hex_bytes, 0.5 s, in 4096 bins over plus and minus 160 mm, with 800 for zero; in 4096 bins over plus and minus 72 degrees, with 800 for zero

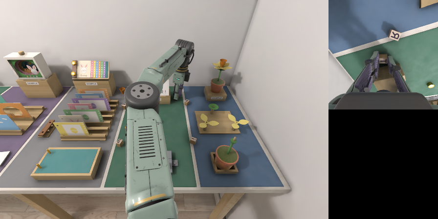R 68 481 671, -7 100 2, -29 0 -96, 22. Base. Camera 513, 0 66 75, 100 0 0

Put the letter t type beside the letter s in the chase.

87796C4707E880367ADC4800800800
